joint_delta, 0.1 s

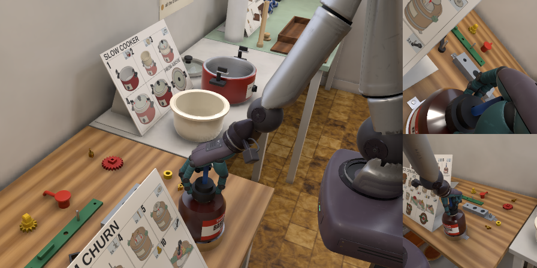R joints 27 22 37 138 29 -14 -39, 418 78 154, 0 1 -100, 97 24 0, 50, tips 15 13 124, 24 78 125, 7 79 125, -10 42 56, -22 41 51. Torso joints 730. Base. Camera 250 776 795, 21 -80 -56, -95 -30 7

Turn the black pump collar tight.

R297479390497878386426485t502526495i498487498m500487497r500500500l501500500 B500500500
